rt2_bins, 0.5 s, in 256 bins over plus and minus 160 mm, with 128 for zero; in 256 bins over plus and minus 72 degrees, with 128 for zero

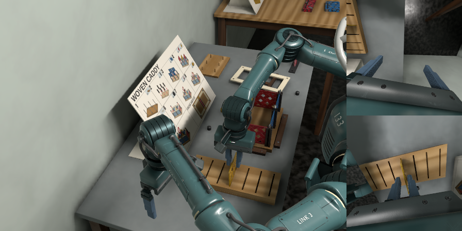R 375 111 89, 0 0 -100, 98 20 0, 19. L 418 399 215, 0 0 -100, 0 100 0, 110. Base. Camera 31 855 954, 46 -62 -63, -83 -55 -8

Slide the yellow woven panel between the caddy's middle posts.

0 128 128 120 128 128 128 255 128 128 128 128 128 128 0 128 128 128
